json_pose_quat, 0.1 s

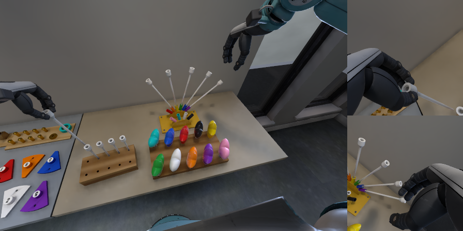R 489 -300 422, 0 0 -100, 100 0 0, 36, tips 15 21 124, 24 72 125, 7 73 125. L 479 296 334, 3 -5 -100, -100 0 -3, 11, tips 16 -33 124, 24 -59 125, 6 -59 125. Base. Head -13 48. Camera 124 -18 626, 65 -15 -74, -23 -97 0
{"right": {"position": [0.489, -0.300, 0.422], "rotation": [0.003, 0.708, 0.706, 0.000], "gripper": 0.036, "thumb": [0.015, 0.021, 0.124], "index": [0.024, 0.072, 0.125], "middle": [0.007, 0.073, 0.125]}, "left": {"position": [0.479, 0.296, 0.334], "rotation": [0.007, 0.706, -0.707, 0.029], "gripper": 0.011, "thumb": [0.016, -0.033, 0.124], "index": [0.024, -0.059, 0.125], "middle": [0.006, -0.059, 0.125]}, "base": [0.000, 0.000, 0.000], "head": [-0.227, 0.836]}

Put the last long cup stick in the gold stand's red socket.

{"right": {"middle": [0.007, 0.072, 0.125]}, "left": {"position": [0.518, 0.267, 0.331], "rotation": [0.047, 0.704, -0.704, 0.076], "gripper": 0.000, "thumb": [0.016, -0.046, 0.119], "index": [0.022, -0.052, 0.123], "middle": [0.006, -0.052, 0.122]}}
